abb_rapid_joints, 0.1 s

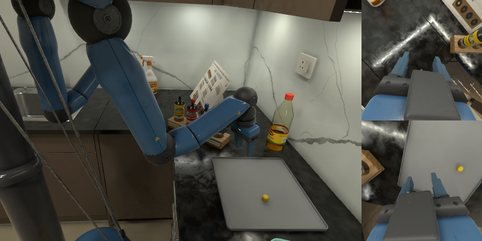R joints 16 13 103 0 -103 -1, 534 -345 126, 22 -6 -97, -26 -97 0, 49. L joints 19 -7 130 12 -87 -16, 480 308 184, 62 0 -79, 0 -100 0, 64. Torso joints 776. Base. Camera -138 -650 616, 63 61 -48, 71 -70 5
T_ROB_R: MoveAbsJ [16.1,13.4,102.9,0.4,-103.1,-1.1], vmax, fine, tool0;
T_ROB_R: g_MoveTo 48.8;
T_ROB_L: MoveAbsJ [19.5,-7.1,130.4,12.0,-86.9,-15.9], vmax, fine, tool0;
T_ROB_L: g_MoveTo 64.2;
Set_torso [776.2];
Set_base [0.0,0.0,0.0];

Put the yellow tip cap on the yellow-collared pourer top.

T_ROB_R: MoveAbsJ [22.0,12.2,100.8,-0.3,-99.5,0.2], vmax, fine, tool0;
T_ROB_L: MoveAbsJ [19.4,-7.1,130.4,11.9,-86.9,-15.9], vmax, fine, tool0;
